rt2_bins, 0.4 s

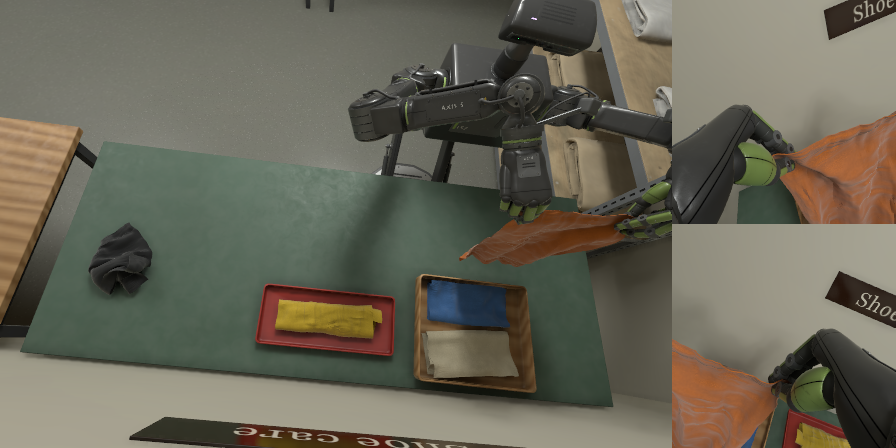R 502 -59 459, 30 33 -89, 95 -2 32, 0, tips 15 41 124, 25 49 125, 6 44 125, -10 43 56, -22 42 51. L 495 145 459, 31 -35 -88, -94 1 -34, 0, tips 14 -43 124, 24 -47 125, 6 -50 126, -10 -43 56, -22 -42 51. Base. Camera 760 -444 1005, -34 4 -94, -10 99 8

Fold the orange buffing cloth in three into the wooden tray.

0 165 126 130 128 134 128 255 128 128 128 128 128 128 128 128 128 128 128 128 128 128 128 165 125 126 128 134 129 255 128 128 128 128 128 128 128 128 128 128 128 128 128 128 128 128 128 128
